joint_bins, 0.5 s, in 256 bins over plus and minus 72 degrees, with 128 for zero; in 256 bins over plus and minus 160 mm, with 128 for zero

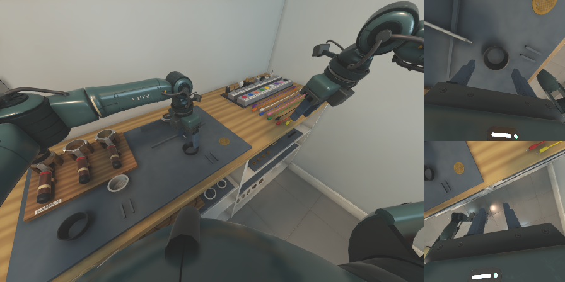R joints 134 73 -115 117 -79 85 25, 418 -318 227, 28 9 -96, 30 -95 0, 39. L joints 91 13 -93 76 -88 87 12, 514 24 84, 0 0 -100, -77 -63 0, 81. Torso joints 386. Base. Camera 110 -12 457, 71 -10 -70, -14 -99 0

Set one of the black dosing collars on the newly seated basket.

128 128 128 128 128 128 128 90 127 126 127 127 127 127 129 188 128 128 128 128
